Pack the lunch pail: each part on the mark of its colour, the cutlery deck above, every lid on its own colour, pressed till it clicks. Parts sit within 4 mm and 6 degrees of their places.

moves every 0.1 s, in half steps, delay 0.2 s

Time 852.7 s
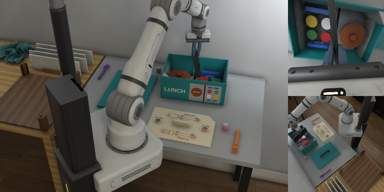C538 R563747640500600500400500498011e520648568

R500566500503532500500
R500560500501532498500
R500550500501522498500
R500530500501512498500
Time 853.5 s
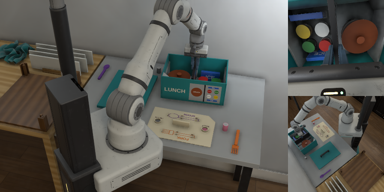C538 R563766640501600501403501522011e523655573

hold
R498498499
hold
hold
R500498500
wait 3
R500502500500498500500
R500504500
R500506500
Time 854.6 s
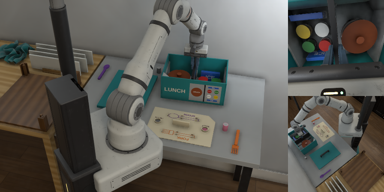C538 R563766640501600501402501522011e523654573

R500506500
R500506500
R500508500
R500508500
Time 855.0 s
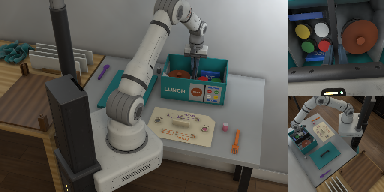C538 R563767640501600501402501521011e523655573

R500508500500500500500
hold
hold
hold
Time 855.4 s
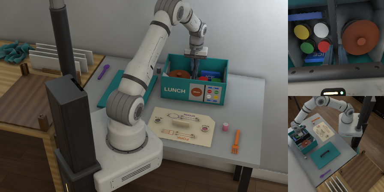C538 R563769640501600501402501521011e524656574

R500516497
R500536497
R500550500
R500548500
R500534500
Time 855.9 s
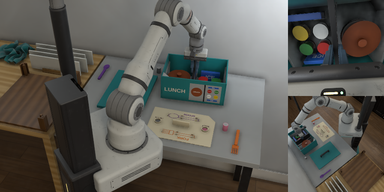C538 R563772640501600501402501521011e524658575

R500520500
R500508500
hold
hold
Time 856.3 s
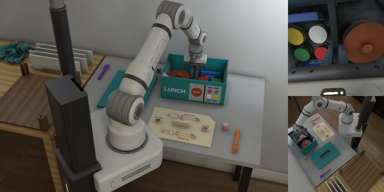C538 R563780640501600501402501521011e526662578

R500500500500500500510
R500500500500500500504
hold
hold
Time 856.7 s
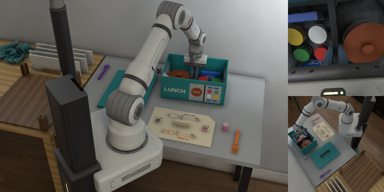C538 R563780640501600501402501521012e526662578

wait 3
R500474497
R497444493500496500503
R490414466500482500500
R479406432500466500507
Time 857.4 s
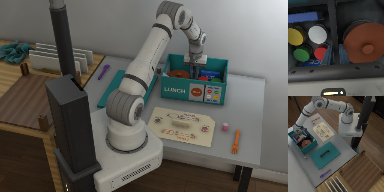C538 R563779640501600501402501521015e526661577

R467416397500444500500
R459436377499428502504
R454462363499420502500
R455482359497418500503
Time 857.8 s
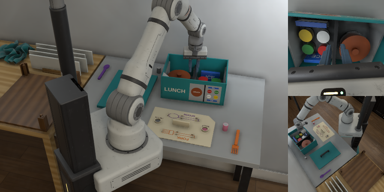C538 R560762628501600502400501499023e520645565

R454502356497416500500
R456520357497416500500
R457544363499418502500
R459564374497420500500
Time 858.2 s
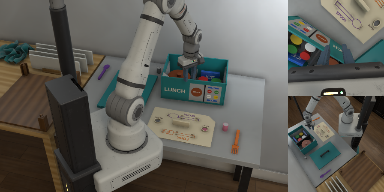C538 R551757599501600501417501445030e513630547

R466586398497430500500
R475600424497444500500
R486590456500468500500
R495566479500486500500
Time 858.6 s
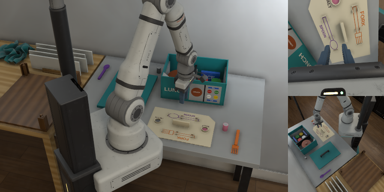C538 R543769574500600500458500409030e514628542

R499534494
R500512500
hold
hold
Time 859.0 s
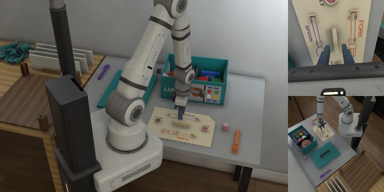C538 R541784568500600500472500404030e523636549

R502524501
R503550502500500500489
R503562502
R502552501
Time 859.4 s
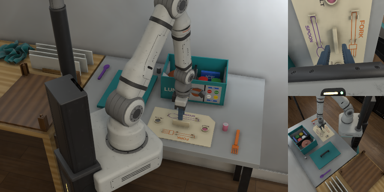C538 R541785568500600500472500404030e525637550

R500530497
hold
R502500501
R500500500500500500481
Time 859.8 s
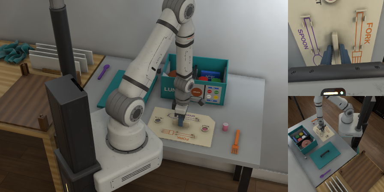C538 R542795568500600500472500404019e531645557

hold
R500500500
hold
hold
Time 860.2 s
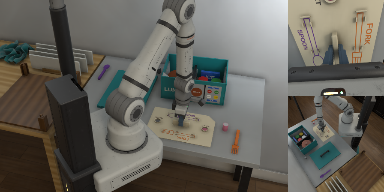C538 R542796568500600500472500404012e531645557

hold
R500480500
R500456500
R500422500
R500398500500498500500
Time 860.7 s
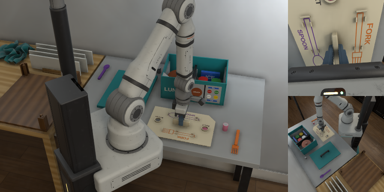C538 R542793569500600500472500404012e531644556

R503382507500492500500
R502380514500482500500
R506396523500462500500
R509418528500444500500
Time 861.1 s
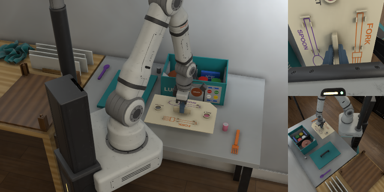C538 R542773569500600500476500403012e519631544

R514436536500434500500
R514446539500432500500
R515450542500432500500
R514454544500432500500
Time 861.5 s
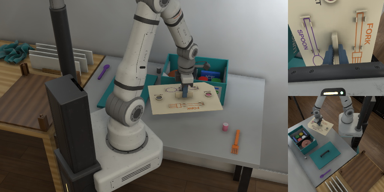C538 R544756575500600500515500401012e508623534

R516458547502432501500
R517462549502432501500
R518464551500432500500
R518468554500432500500
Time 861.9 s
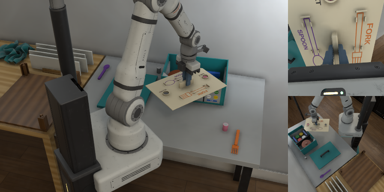C538 R547747585500600500560500420012e506623534

R519472557500432500500
R519474557501432498500
R519476557501432498500
R520480558502432501500
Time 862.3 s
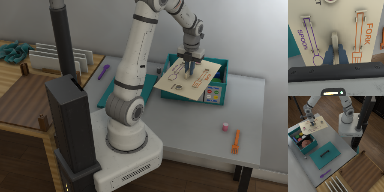C538 R551741596500600499591500458012e507624537

R521484561502432501500
R521490561500432500500
R519492560500432500500
R521496561500432500500
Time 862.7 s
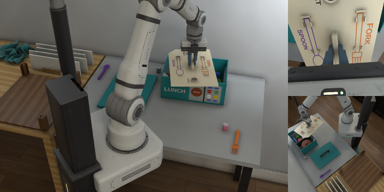C538 R555738608500600500600500505012e510627544

R521500561503432500500
R521506561503432500500
R519510560500432500500
R519518557500432500500
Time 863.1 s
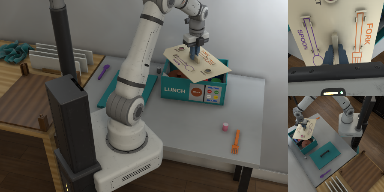C538 R559738621500600500586500551012e513633552

R519526557500432500500
R518536551503432500500
R517554549503438500500
R514572544500448500500
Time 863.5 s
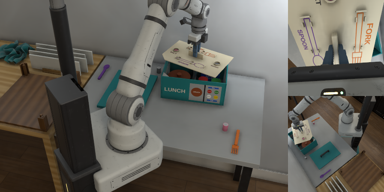C538 R563742632500600499551501586012e518641561

R508572530500468500500
R504558515
R502528501501498498500
hold
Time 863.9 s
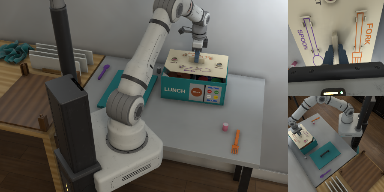C538 R565756640500600500522500597012e522651570

R500498500500500500500
hold
R498498499
R495498497499500502500
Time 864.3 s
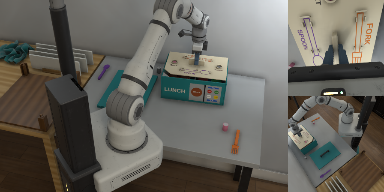C538 R565758640500600500522500598012e523653572

R490500493
R490502493498500503500
R493504495
R498504499
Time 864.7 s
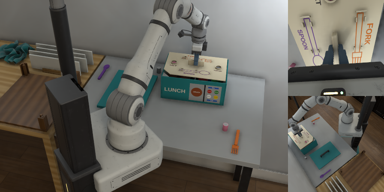C538 R564759640499600499522501598012e523653572

R500506500
R502504501
R506502502
R509500504
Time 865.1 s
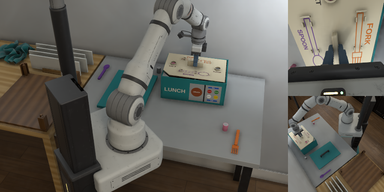C538 R564760639498600498522502598012e523654572

hold
R502502501501498498500
R500504500502500497500
R498506499502500497500
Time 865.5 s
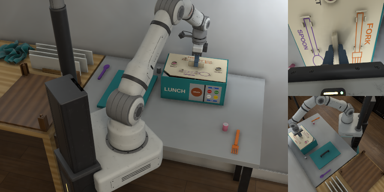C538 R565761640498600499522502598012e524655573

R498506499
R497506498501500498500
hold
hold
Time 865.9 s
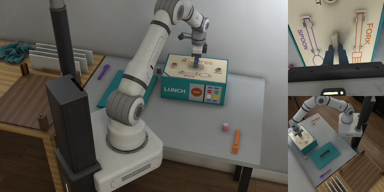C538 R565763640500600500522500598012e524654573

hold
hold
R500512500
R500528500
R500538500
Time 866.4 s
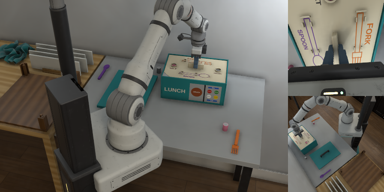C538 R564763640500600500522500598012e523654573

R498538499
R498528499
R498518499
R500508500
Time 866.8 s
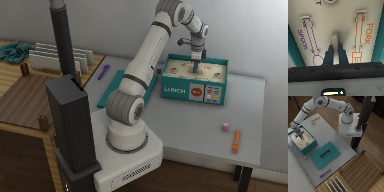C538 R564771640500600500522500598012e525658575

hold
hold
R500498500
hold
hold
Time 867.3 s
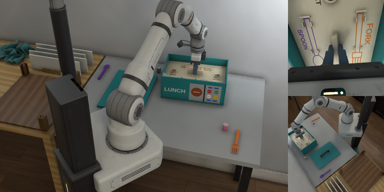C538 R564772640501600500522500598012e525659576

hold
R500500500500500500511
hold
R498502499
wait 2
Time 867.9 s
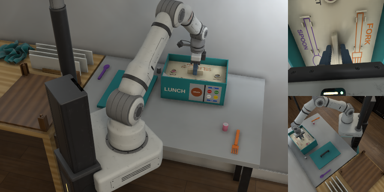C538 R564772640501600500522500598023e525659576

hold
R500472500
R499442502
R492406509500498500500
R476392520500494500509
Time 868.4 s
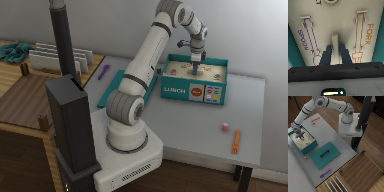C538 R564771640500600500522500598023e525658575

R447402548500484500500
R417430574500476500517
R396466593499470502500
R390496599499470502505
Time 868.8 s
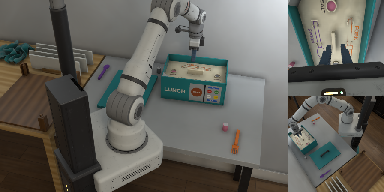C538 R559751644501600501517499599028e519650572

R390522599499470502500
R394540597500470500500
R402566588502470501500
R416586575502474501500
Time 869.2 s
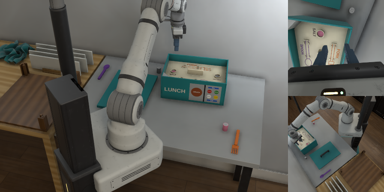C538 R537749664500600500496500600042e509657582

R444610549502482501500
R470618525
R492602509
R499570502
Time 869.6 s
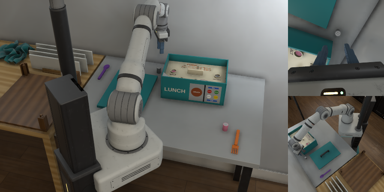C538 R520765679500600500478500598042e502673594

R501534498
hold
hold
hold
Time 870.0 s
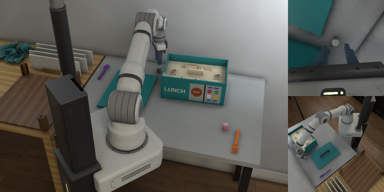C538 R519781680500600500477500597042e502682598

R503526500
R504552498500500500489
R502568497
R500558500
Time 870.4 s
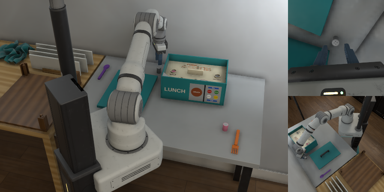C538 R519782680500600500477500597042e502683598

R498534499
R500512500
hold
R500498500500500500482
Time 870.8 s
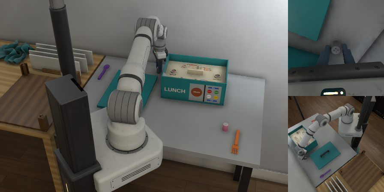C538 R519794679500600500477500597031e503690600

hold
hold
hold
hold
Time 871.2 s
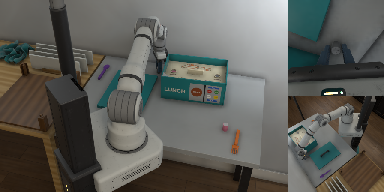C538 R519794680500600500477500597026e503690600

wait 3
R500482500
R500458500
R500422500
R500396497
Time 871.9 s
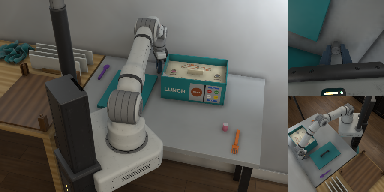C538 R519793680500600500477500597022e503689600

R502372497
R510362492
R535368478500498500500
R562386460
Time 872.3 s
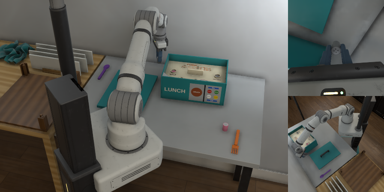C538 R519773679500600500477500597022e502677596

R592416442500496500500
R610442430
R617470423497496500500
R621486421498496499500
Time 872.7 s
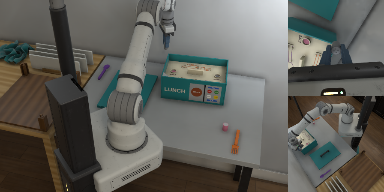C538 R531750672500600501476499597022e506663587

R621500421498496499500
R621508421500496500500
R621518421
R620526422500498500500
